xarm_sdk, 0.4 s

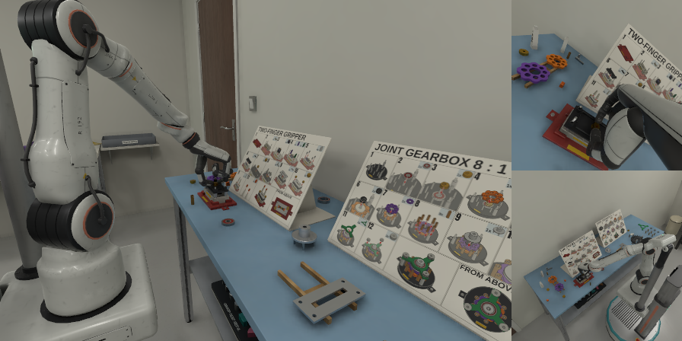R 469 336 57, 4 0 -100, 100 -2 4, 5, tips 24 47 154, 26 83 157, 9 63 91, -14 60 82, -31 59 74. Base. Camera 163 -618 387, 43 86 -26, 89 -45 -1
arm.set_servo_cartesian([469.4, 335.7, 57.0, 177.7, -0.2, 89.1])
arm.set_gripper_position(32)
arm.move_thumb(24.1, 46.7, 154.0)
arm.move_index(25.9, 82.8, 156.5)
arm.move_middle(9.2, 63.3, 91.4)
arm.move_ring(-14.2, 59.8, 81.5)
arm.move_little(-30.8, 58.8, 74.1)
base.move(0.0, 0.0, 0.0)

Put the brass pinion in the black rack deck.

arm.set_servo_cartesian([469.4, 335.6, 56.6, 177.6, -0.1, 89.1])
arm.set_gripper_position(104)
arm.move_thumb(24.1, 38.8, 154.7)
arm.move_index(24.3, 92.3, 156.4)
arm.move_middle(9.2, 62.8, 99.0)
arm.move_ring(-14.2, 57.3, 85.6)
arm.move_little(-30.4, 57.3, 79.2)
base.move(0.0, -0.2, 0.0)
